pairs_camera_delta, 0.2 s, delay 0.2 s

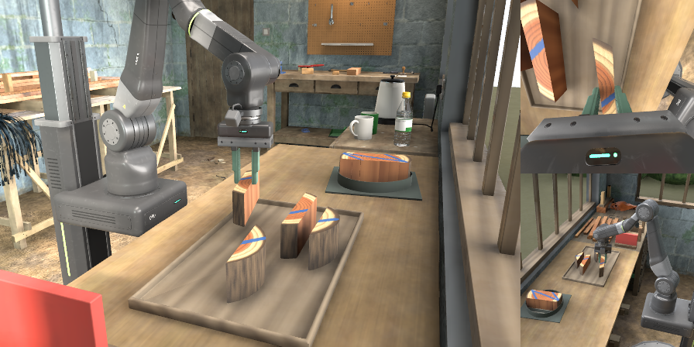R -31 9 950, 0 96 29, -99 -5 15, 27. Base. Camera 402, 0 -96 -29

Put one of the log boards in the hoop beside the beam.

position x=+19 y=-68 z=-1 rotation rx=+0.1 ry=+5.0 rz=+1.6 grip=-27
